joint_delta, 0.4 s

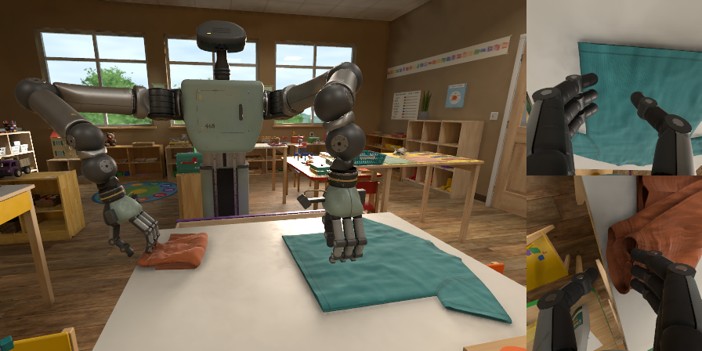R joints 101 65 -123 118 -52 4 57, 441 -255 815, 4 32 -95, 10 94 32, 42, tips 0 -31 145, 23 29 147, 0 29 146, -23 29 147. L joints 103 21 -121 65 -71 22 134, 653 216 881, -1 0 -100, -100 0 1, 43, tips 0 31 145, 23 -30 146, 0 -29 147, -23 -29 147. Torso joints 690. Base. Camera 1131 -38 1167, -96 18 -23, 18 98 0

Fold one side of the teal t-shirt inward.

R516505497499455491501499t500500500i500500500m500500500r500500500 L500500500500500500500501t500500500i500501500m500500500r500500500 B500500500
